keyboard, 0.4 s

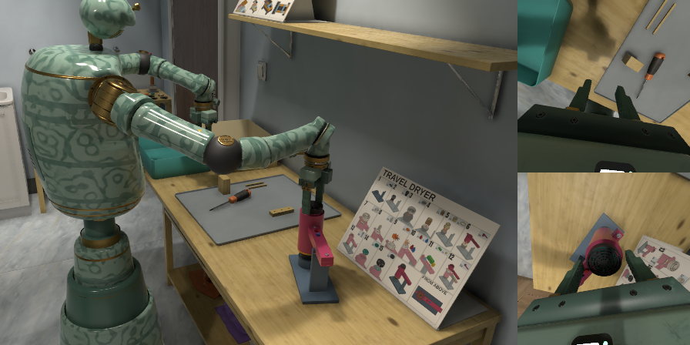R 171 581 1201, 0 100 0, 52 0 86, 75. L -198 583 1760, 0 100 -1, 71 -1 -71, 44. Base. Camera 792, 1 38 93, 100 -3 0

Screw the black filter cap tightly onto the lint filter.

R> q41 x22
